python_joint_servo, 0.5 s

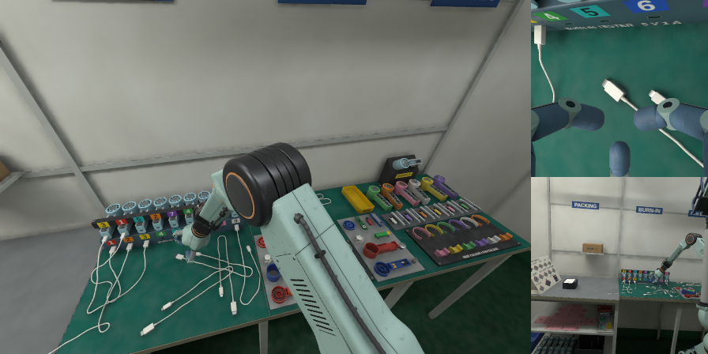R joints -12 38 97 -121 -18 -89, 586 208 75, 37 38 -85, -58 -62 -53, 28, tips 0 -23 133, 19 11 133, -19 11 133. Torso joints 266. Base. Camera 51 169 731, 71 -38 -59, -47 -88 0
arm.servo_j([-0.214, 0.662, 1.697, -2.103, -0.313, -1.560])
arm.gripper.move(0.028)
arm.move_thumb(0.000, -0.023, 0.133)
arm.move_index(0.019, 0.011, 0.133)
arm.move_middle(-0.019, 0.011, 0.133)
torso.move(0.266)
base.move(0.000, 0.000, 0.000)

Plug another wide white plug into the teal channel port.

arm.servo_j([-0.219, 0.694, 1.669, -2.085, -0.319, -1.591])
arm.gripper.move(0.017)
arm.move_thumb(0.000, -0.017, 0.130)
arm.move_index(0.012, 0.007, 0.129)
arm.move_middle(-0.012, 0.007, 0.129)
